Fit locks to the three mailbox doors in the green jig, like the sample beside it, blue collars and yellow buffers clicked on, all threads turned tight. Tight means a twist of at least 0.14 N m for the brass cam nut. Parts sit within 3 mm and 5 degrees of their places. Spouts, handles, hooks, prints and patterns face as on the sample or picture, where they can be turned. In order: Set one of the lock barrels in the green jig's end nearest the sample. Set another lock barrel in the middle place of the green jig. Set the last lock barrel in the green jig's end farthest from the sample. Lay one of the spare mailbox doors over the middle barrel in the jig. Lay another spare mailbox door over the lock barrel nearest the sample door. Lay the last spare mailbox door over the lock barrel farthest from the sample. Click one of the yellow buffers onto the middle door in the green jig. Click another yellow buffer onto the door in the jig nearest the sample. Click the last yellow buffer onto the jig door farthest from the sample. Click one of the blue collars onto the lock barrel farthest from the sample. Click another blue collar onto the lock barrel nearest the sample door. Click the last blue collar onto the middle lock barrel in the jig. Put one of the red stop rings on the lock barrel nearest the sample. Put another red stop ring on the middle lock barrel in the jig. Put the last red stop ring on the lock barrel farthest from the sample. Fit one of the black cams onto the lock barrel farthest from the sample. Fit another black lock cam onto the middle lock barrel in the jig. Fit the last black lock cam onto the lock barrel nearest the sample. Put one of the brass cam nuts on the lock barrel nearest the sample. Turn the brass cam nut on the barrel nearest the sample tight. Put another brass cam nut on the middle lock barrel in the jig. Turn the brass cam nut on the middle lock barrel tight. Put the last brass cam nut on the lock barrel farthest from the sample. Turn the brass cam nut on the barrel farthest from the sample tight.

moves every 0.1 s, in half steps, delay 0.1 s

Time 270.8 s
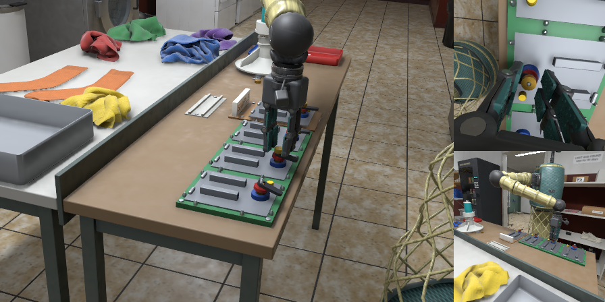C525 R533611504500600500408500539029e533515618

R501498498500398500500e496480494
R500498500500398500500e496480492
R500498500500398500500e496480492
R502500501500396500500e496480492
R500500500500398500500e497480497
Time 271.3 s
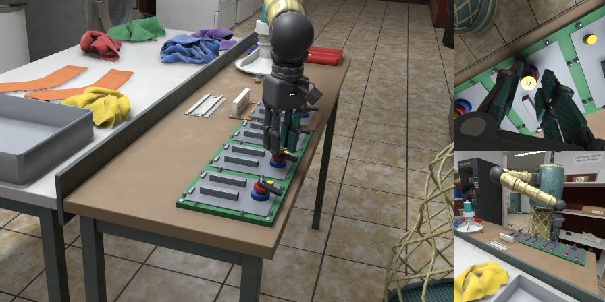C525 R533611504500600500416500445029e531510615

R500498500500398500500e497484495
R500500500500396500500
R500500500501396498500e497482491
R501498498501398498500e497484495
R503500499498398499500e498486493
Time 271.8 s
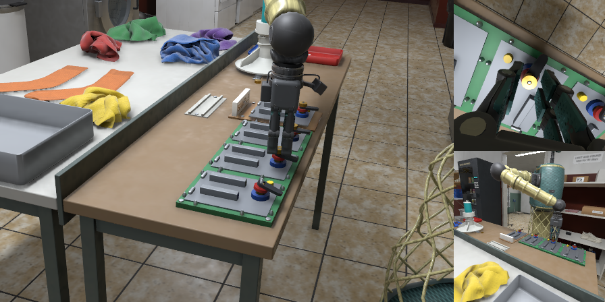C525 R532611504500600500499500400029e530504613

R500498500498398499500e498482493
R498496499500398500500e498486493
R500500500500412500500
R502502501500430500500e499488497
R500498500500458500500
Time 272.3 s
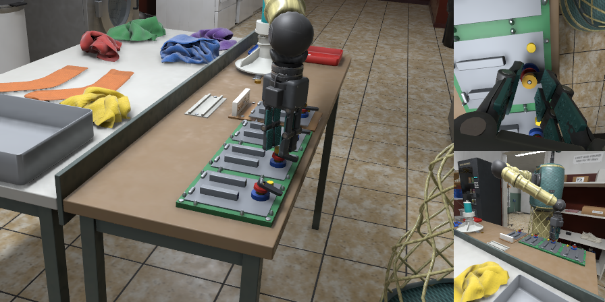C525 R533611504500600500580500440029e530500611

hold
R500500500500498500500
hold
R501498498500500500471
hold
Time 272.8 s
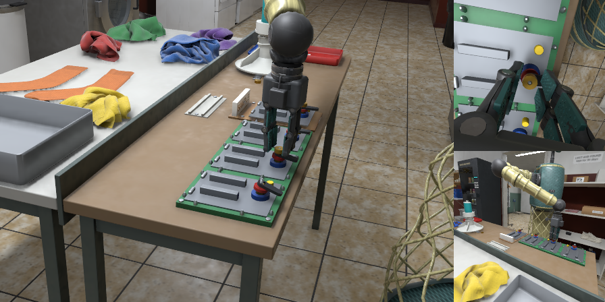C525 R532611504500600500590500456029e530499611

hold
hold
R500500500500504500500
R500500500500526500500
R502500501500552500500e502512507
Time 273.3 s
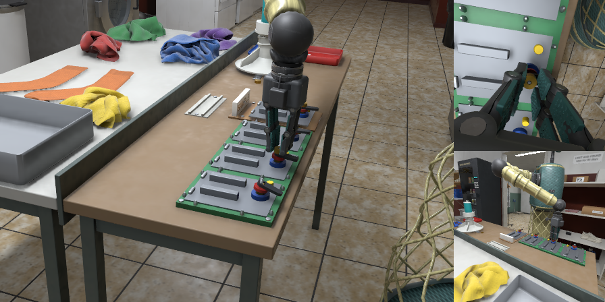C525 R532611504500600500589500455018e530499611

R500500500500576500500
R500500500500594500500e502514507
R500500500500602500500e503522509
R501500498502602501500e503522511
R501500498500602500500
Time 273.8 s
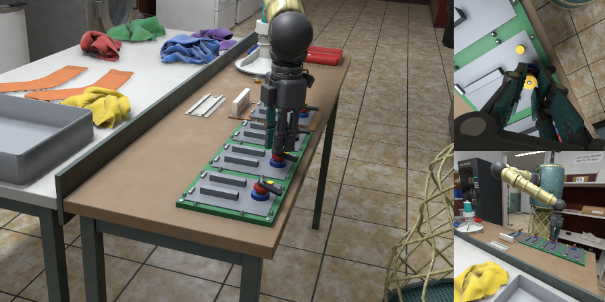C525 R532611504500600500536500407018e530503613

R501500498500604500500e503518505
R501500498500604500500e504524508
R501500498500602500500
R501500498500602500500e503516509
R501500496500602500500e504524508
